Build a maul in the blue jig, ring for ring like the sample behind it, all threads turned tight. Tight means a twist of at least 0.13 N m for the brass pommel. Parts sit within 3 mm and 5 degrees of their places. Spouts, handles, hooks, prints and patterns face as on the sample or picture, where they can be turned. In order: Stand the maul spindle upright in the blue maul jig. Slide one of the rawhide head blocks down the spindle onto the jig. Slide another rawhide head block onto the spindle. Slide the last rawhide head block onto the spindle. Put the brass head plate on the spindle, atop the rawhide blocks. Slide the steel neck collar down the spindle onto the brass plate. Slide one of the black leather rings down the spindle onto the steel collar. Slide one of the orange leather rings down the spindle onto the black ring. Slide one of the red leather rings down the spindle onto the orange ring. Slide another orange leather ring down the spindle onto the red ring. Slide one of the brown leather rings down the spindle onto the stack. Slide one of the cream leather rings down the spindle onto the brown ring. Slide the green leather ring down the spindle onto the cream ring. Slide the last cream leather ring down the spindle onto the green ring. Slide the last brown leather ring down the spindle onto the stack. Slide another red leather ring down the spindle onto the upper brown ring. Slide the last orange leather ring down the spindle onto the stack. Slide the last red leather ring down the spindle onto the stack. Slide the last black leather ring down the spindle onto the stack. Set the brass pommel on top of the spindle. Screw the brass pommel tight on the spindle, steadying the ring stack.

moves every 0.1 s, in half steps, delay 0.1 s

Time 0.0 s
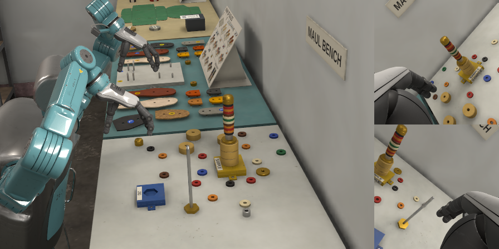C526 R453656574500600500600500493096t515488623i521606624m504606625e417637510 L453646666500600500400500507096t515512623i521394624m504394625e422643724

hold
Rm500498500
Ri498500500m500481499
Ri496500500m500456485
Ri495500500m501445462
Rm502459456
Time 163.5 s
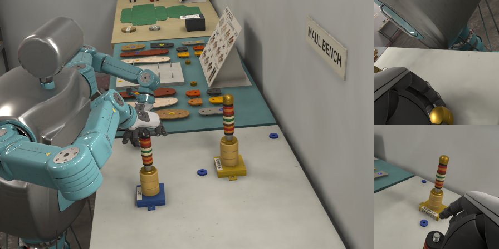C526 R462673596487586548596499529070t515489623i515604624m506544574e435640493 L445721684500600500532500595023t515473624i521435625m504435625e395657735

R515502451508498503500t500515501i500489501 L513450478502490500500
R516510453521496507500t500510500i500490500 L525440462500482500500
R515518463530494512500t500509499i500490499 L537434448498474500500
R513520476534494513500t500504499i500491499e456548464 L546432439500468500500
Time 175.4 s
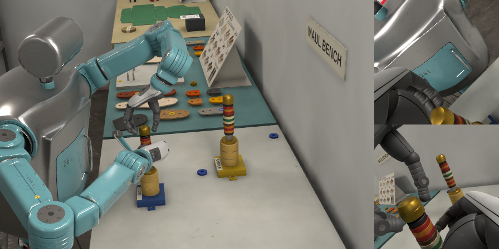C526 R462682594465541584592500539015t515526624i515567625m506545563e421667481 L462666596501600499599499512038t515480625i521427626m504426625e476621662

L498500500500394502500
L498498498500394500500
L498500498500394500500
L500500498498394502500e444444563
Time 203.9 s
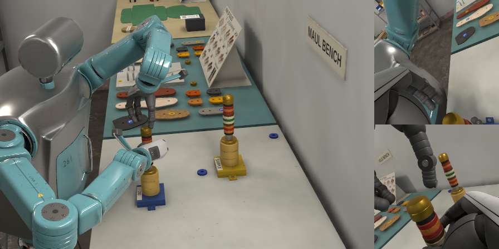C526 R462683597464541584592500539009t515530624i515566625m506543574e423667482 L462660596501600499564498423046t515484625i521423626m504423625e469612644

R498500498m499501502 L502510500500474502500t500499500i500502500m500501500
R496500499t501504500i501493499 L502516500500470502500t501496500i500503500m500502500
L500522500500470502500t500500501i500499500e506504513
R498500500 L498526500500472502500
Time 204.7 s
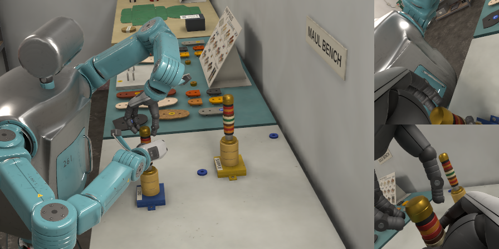C526 R461683597465541584592500539010t515529625i515565626m506544574e422667482 L462667596500600500586500449041t515481625i521425625m504425625e472615648

Rt500504498
Rm501500501
hold
Rt500505499i500494498
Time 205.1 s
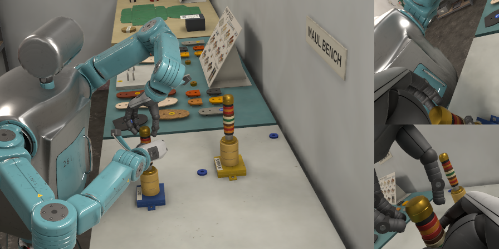C526 R461683597464541584592500539011t515528624i515564626m506544574e422667482 L462668596500600500587500450041t515481625i521425625m504425625e472615649

Lt500498500i500501500m500501500
Lt500494500i500505500m500505500
L500498500
Rt500506499 Lt500495500i500505500m500505500
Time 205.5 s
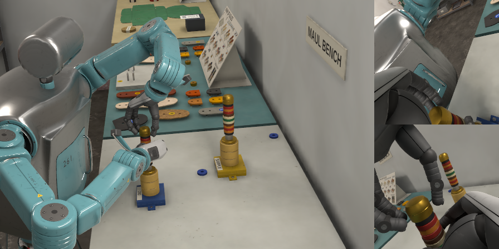C526 R461683597464541584592500539011t515528624i515564625m507544574e422667482 L462668596500600500587500450038t515480625i521427625m504427625e472615649

Rm499500502 Lt500495500i500505500m500505500
R500500500 Lt500495500i500505500m500505500
Lt500501500i500505500m500505500
Lt500497499i500502499m500501499
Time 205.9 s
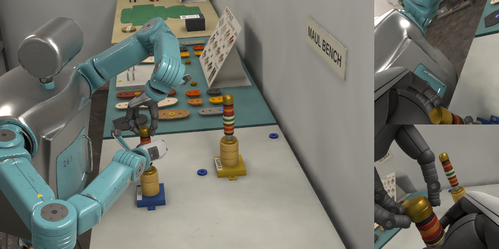C526 R461683597464541584592500539010t515528624i515564625m506543574e422667482 L462668596500600500587500450027t515475625i521433626m504433626e472615649

Lt501483495i500509497m500504498
Lt503469489i499516494m500508496
Ri501495498 Lt504464486i499521493m500511496
Rt501506499 L500498500500506500500t503470489i499518494m500510496
Rm500500501 L500498500500514500500t502477492i499514495m501509497
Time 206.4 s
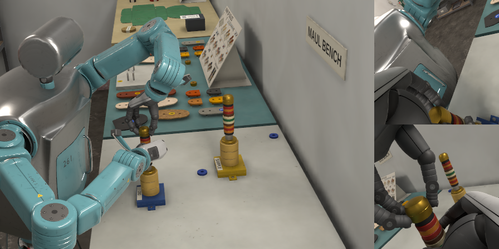C526 R461683597464541584592500539010t515529624i515564625m506543574e422667482 L462668596500600500586500450023t516472624i521435625m504433625e472615649

Ri500495499 L500500500500518500500t501477492
Rt500506499 L500500500500520500500
L500500500500520500500t500474491i499517495e494494487
L500498500500520500500t500471488i499519493m500510496
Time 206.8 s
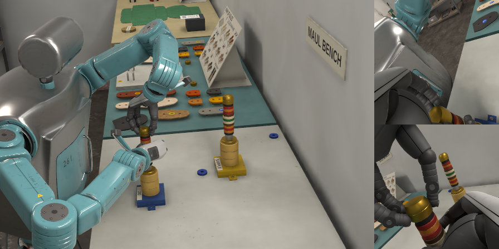C526 R461683597464541584592500539010t516529625i515565625m506543574e422667482 L462668596500600500579500439023t517472624i521434625m504434625e472616647

L500500500500516500500t500468487i500522492m500511496
L500500500500512500500m501511496
L500498500500508500500t499468487
L500498500500508500500
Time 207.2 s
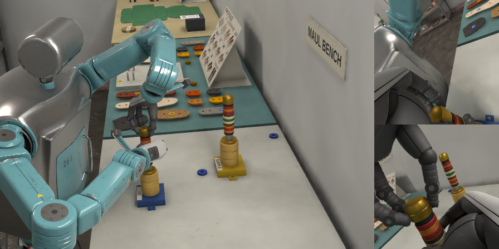C526 R461683597464541584592500539010t516529625i515565625m506543574e422667482 L462668596500600500572500431022t518471624i523435625m503434625e471616645

Ri501494499 L500500500500500500500
Rm500501502
Rt499506498
hold
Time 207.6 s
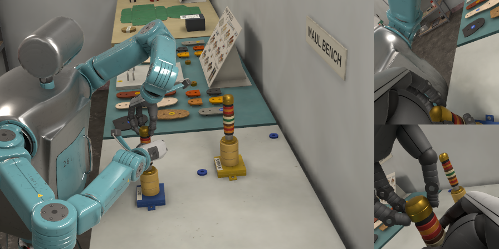C526 R461683597464541584592500539010t516529625i515565625m506543574e422667482 L462668596500600500572500431021t519471624i523435625m504434625e471616645

Rm500500501 Lt497468487
hold
L500500500500502500500
L500500500500508500500
L500500500500512500500
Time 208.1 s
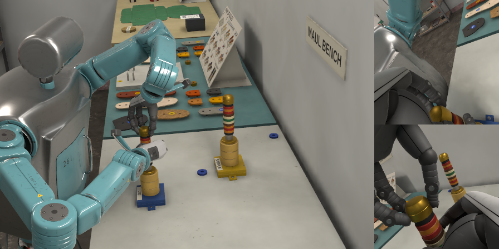C526 R461683597464541584592500539010t515529624i515565626m506544574e422667482 L462668596500600500572500431021t518471624i523435625m504434625e471616645

L500500500500512500500
L500500502500512500500
Lt495469487i497521492m501512495
hold
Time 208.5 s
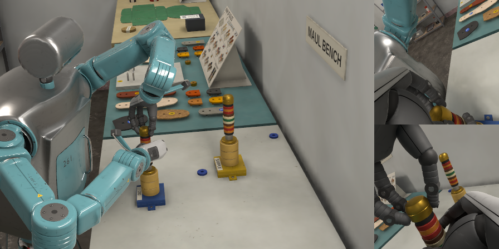C526 R461683597464541584592500539010t515529624i515565626m506544574e422667482 L462668596500600500567500426021t519471624i523435625m503434625e471616644

L500500500
Ri500494498
L500500500500498500500
Rt500506499 L500500500500474500500t494469486e500494512
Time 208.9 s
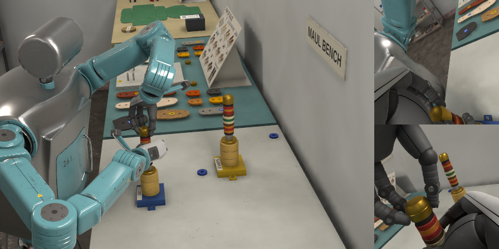C526 R461683597464541584592500539010t515529624i515564625m506544574e422667482 L462668596500600500566500425021t519471624i522435625m503435625e471616644

L498500502500448500500
L498500502500458500500
Rm499500501 L498500500500484500500
Ri500495499
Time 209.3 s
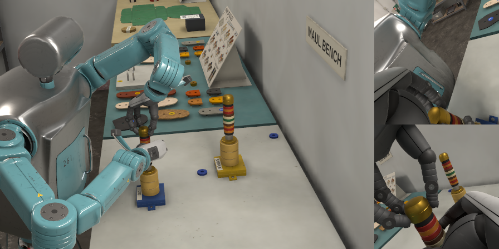C526 R461683597464541584592500539010t515528625i515564625m506543574e422667482 L462668596500600500584500446022t512471624i523437625m503433625e472616648

hold
Rt500507498 Lt501471489i498517493m501513495
Lt500487496i499508497m501506498
L500498498t500501500i500499500m500499500
Ri500496499m500500502
Rt500508498m501500502 L498498500t500501500i500499500m500498500
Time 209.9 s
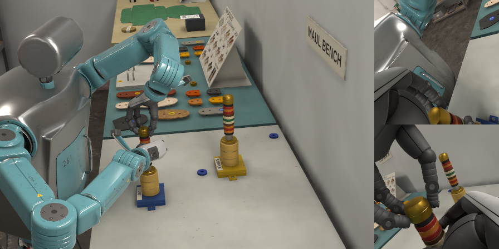C526 R461683597465541584592500539010t515528624i515564625m506543574e422667482 L462668596500600500584500446024t513473624i523436625m503432625e472616648

Ri501496499m500500502 L498498500t499501500i500498500m500498500
Lt499503500i500496500m500496500
Ri500496499m500500501 Lt501506500i499492500m500495500
Lt502506500m501498500
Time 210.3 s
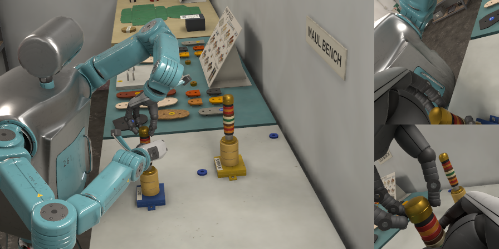C526 R461683597465541584592500539010t515529624i516564625m506543574e422667482 L462667596500600500584500445030t513476624i523433625m503429625e472616648

Rt501507499i500497499 Lt502502500i499498500m501501500
Rt501500499i500504499 L500484500t501504500i499495500m501496500
R500500498t500493499i499511499 L500464500t501509500i499490500m500490500e488480500
Rt500484499i500519499 L502454512500492500500t501510500i499489500m500489500e488476514
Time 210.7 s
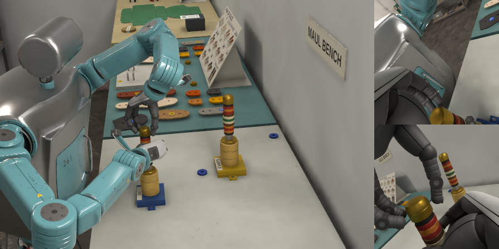C526 R461683597464541584592500539011t516529624i515565625m506543574e422667482 L462666596500600500584500445039t514481624i522427625m504427625e472615648

Rt500481500i500518500 L506456527500484500500e491478536
Rt500487501i501510501m500500499 L512464545500474500500e494482559
R502500500 L514476557500466500500e496486573
R506498487i500499500 L513482561500462500500
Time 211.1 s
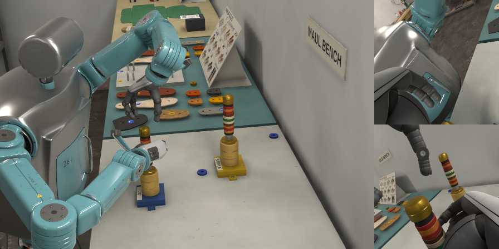C526 R461683596464541584592500539036t516513624i515584625m506543575e422667482 L463658600500600500588500452058t515490624i521417625m504416625e470610655

R514498468i500499500 L513484561500462500500
R523496446 L515484561500462500500
R530494431 L515484561500464502500e483498575
R535494420 L511486551500470502500
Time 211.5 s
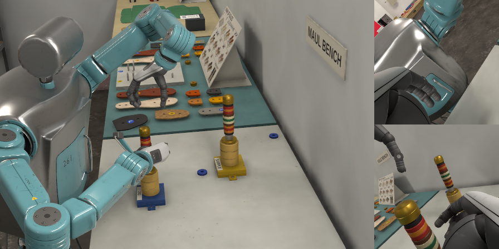C526 R464682590465541584592500539040t515509625i515584625m506543574e418668480 L466653614501600499598499482059t515490624i521416625m504416625e468610672

R538494410 L507490537502476500500
R533494419 L505494520502486500500
R526496440 L503498508
R515498465
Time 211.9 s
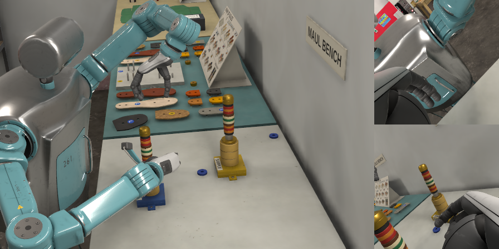C526 R471681572465541584592500539040t515509625i515584625m506543574e410671476 L468651623500600500600500500059t515490624i521416625m504416625e465610682

R506500487
hold
hold
hold
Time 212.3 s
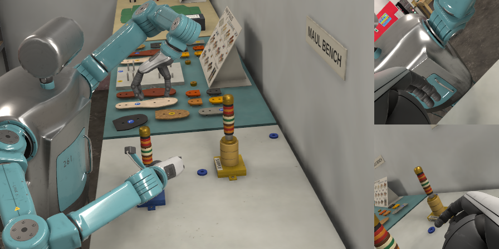C526 R473681568464541584592500539040t515509625i515584625m506543574e409671476 L468651623500600500600500500059t515490624i521416625m504416625e465610682

hold
hold
hold
hold
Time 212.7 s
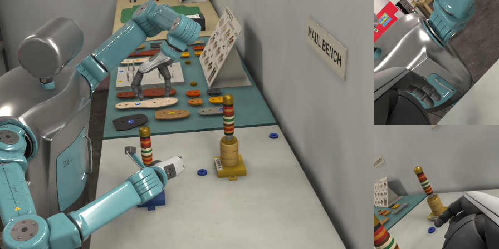C526 R473681568464541584592500539040t515509625i515584625m506543574e409671476 L468651623500600500600500500059t515490624i521416625m504416625e465610682

hold
hold
hold
hold
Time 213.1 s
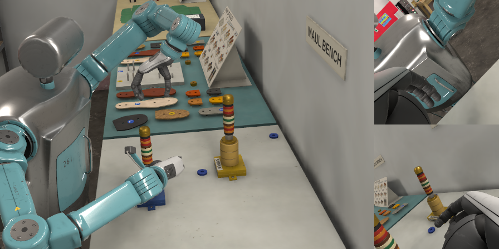C526 R473681568464541584592500539040t515509625i515584625m506543574e409671476 L468651623500600500600500500059t515490624i521416625m504416625e465610682

done
